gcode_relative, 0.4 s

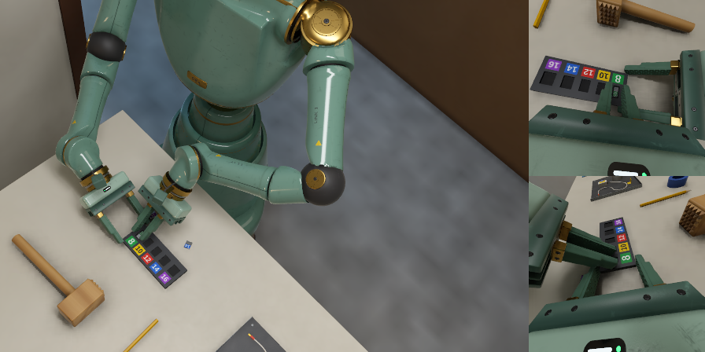R 518 107 16, 17 87 -46, 98 -19 1, 64. L 511 130 24, 69 -13 -71, -18 -98 0, 17. Camera 931 520 1336, -47 -17 -87, -57 81 15

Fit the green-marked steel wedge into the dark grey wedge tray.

T1 G91 G1 X0.0 Y0.0 Z0.0 A0.0 B0.0 C0.0 S53.5
T2 G91 G1 X-0.4 Y0.9 Z4.1 A0.0 B0.0 C0.0 S13.9
